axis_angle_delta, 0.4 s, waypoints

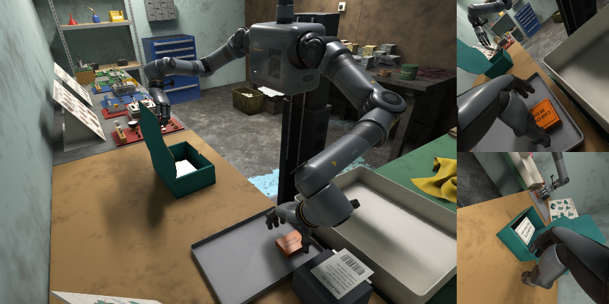R 545 -191 166, 34 2 -94, -6 100 0, 42, tips 17 17 124, 26 76 125, 6 76 125, -15 76 121. L 418 499 42, 0 -2 -100, 3 100 -2, 89, tips 17 7 124, 28 -99 125, 6 -99 125, -17 -98 121. Base. Camera 797 857 597, -42 -76 -50, -86 50 -5

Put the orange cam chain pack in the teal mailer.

right position: 0.0 0.0 0.0; gripper: 4.2; thumb: 0.0 0.0 0.0; index: 0.0 0.0 0.0; middle: 0.0 0.0 0.0; ring: 0.0 0.0 0.0
left position: 0.0 0.9 -1.7; rotation: 0.86 0.22 0.46 0.8; gripper: 7.1; thumb: 0.0 -1.0 0.0; index: 0.0 0.7 0.0; middle: 0.0 0.8 0.0; ring: 0.0 0.8 0.0
base: 0.0 0.0 0.0
